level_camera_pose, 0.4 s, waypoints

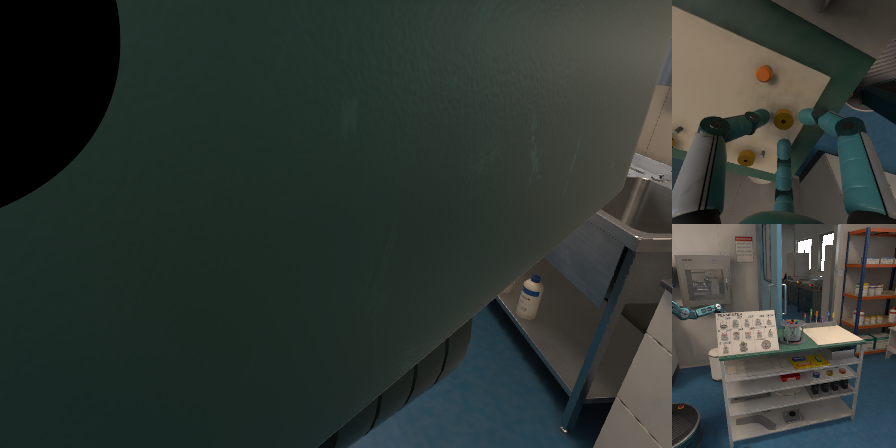R -312 615 639, 0 100 0, -3 0 -100, 40, tips 0 -28 152, 25 14 153, -24 14 152. Base. Camera 655, 2 43 90, 100 -5 0
R422654410500600500497500400040t500500500i500500500m500500500 B500500500

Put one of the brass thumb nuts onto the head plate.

R422658410500600500497500400040
